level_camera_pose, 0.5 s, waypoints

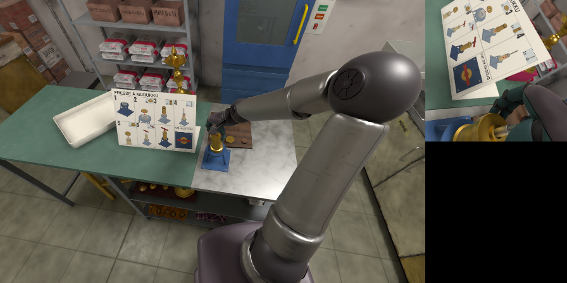R 17 614 519, 4 100 2, -66 1 75, 51, tips 14 11 124, 24 77 125, 6 78 125, -9 41 61, -21 39 56. Base. Head -6 52. Camera 810, 0 79 62, 100 0 0
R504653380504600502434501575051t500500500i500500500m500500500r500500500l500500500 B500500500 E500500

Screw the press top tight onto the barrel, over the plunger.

R504653380505600501478500597036t503518498i499491499m500490498r499500496l500501497
